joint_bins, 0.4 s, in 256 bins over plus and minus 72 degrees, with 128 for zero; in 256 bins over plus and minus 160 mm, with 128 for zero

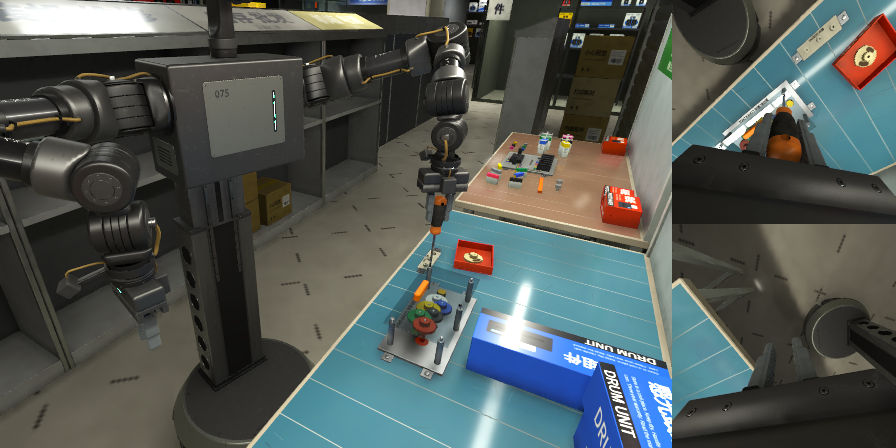R joints 105 62 -118 128 -74 -3 -117, 390 -390 181, 0 0 -100, -100 0 0, 24. L joints 113 36 -125 108 -65 12 -58, 507 288 228, -1 0 -100, 60 80 0, 32. Torso joints 806. Base. Camera 979 -535 661, -64 63 -45, 70 72 2

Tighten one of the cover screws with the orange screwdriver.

128 128 128 128 128 128 128 56 129 129 130 129 125 129 145 3 128 128 128 128
